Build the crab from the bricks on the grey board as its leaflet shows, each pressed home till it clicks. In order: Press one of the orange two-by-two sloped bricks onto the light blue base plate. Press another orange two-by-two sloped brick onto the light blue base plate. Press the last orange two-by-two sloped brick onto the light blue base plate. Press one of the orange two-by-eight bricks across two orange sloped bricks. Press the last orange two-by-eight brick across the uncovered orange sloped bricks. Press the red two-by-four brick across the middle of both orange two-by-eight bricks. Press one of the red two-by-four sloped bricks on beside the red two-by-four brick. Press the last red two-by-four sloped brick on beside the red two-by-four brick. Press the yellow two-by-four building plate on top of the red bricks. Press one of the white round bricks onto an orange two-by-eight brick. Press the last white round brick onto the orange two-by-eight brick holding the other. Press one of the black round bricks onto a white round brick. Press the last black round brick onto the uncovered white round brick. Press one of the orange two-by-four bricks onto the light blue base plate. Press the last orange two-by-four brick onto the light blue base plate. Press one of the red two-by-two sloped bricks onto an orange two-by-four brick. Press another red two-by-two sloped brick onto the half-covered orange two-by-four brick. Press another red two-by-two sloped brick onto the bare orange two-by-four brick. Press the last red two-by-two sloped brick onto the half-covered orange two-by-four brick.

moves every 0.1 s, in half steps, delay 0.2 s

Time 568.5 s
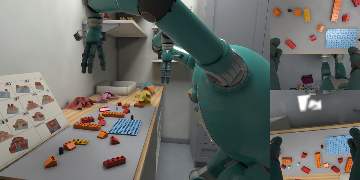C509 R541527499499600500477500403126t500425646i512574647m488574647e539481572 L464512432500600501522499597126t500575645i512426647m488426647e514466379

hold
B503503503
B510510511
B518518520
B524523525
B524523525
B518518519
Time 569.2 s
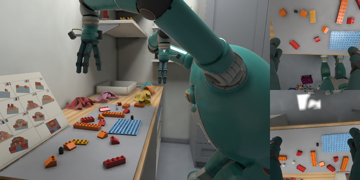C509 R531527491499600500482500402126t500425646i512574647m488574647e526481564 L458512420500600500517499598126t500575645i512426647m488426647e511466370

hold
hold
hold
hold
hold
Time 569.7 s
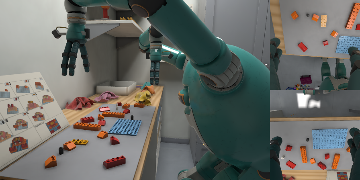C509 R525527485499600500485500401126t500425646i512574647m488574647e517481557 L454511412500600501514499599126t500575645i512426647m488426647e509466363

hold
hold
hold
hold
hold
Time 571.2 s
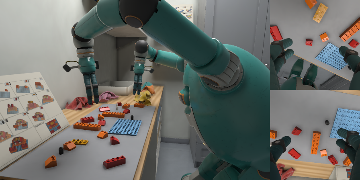C509 R498548518487599503505504400085t500445646i512547647m488547647e536498583 L462543427512599506455500589085t500555646i512452647m488452647e502472367

R414562600502482514500t500509500i500495500m500495500 L524594544508446492500t500491500i500505500m500505500
R422556590502484514500t500509500i500495500m500495500 L520586540508450494500t500491500i500505500m500505500
R444542564502488510500t500509500i500497500m500497500 L514566530506464494500t500491500i500504500m500504500
R466526536500494506500t500509500 L508540516504480496500t500491500
R484510512500498504500t500502499i500495499m500495499 L504516506502492500500t500498499i500505499m500505499
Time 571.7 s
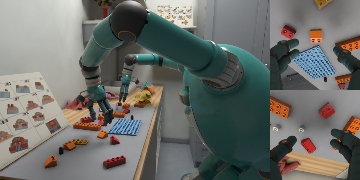C509 R477564543476597503520507402061t500459646i512536647m488536647e547504590 L468567439514597519419501559061t500541646i512463647m488463647e497480370

Rt500510498i500489498m500489498 L502504502t500490498i500511498m500511498
R500500498t500503500i500498500m500498500 Lt500497500i500502500m500502500
Rt500502500i500503500m500503500 Lt500498500i500498500m500498500
Ri500505501m500505501 L500504500t500497501i500502501m500502501
L498526500t500495500e494506508
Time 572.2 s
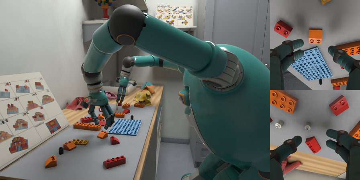C509 R476565544475597503520508402051t500465645i512533646m488533646e547504591 L468568439514597520418500557050t500535645i512468646m488468646e496481370

L498548500e490514510
Ri500501500m500501500 L500548500t500495500i500505500m500505500
L500534500502500500500t500495500i500505500m500505500
L500518500t500495500i500505500m500505500
L500508500500500500500t500495500i500505500m500505500
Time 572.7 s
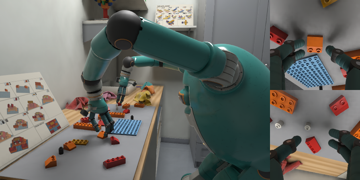C509 R476565544475597503520508402053t500464645i512535647m488535647e547504591 L468577439514597520418500557037t500528646i512474647m488474647e494485372

L500504500t500495500i500505500m500505500
Lt500495500i500505500m500505500
Lt500501500i500505500m500501500
L500500500t500496499i500503499m500503499
L500492502t500491497i500506498m500506498
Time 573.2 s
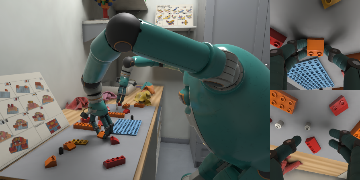C509 R476565544475597503520508402054t500464645i512535647m488535647e547504591 L468578439514597520418500557029t500525646i512478647m488478647e494485372

L500480504500506500500t500485495i500508497m500510497
L504468518500528500500i500509497m500510497
L508464536500554500500i500510497m500511497
L512476554500580500500
L514492564500598500500t500491497i500507498m500508498e472514580
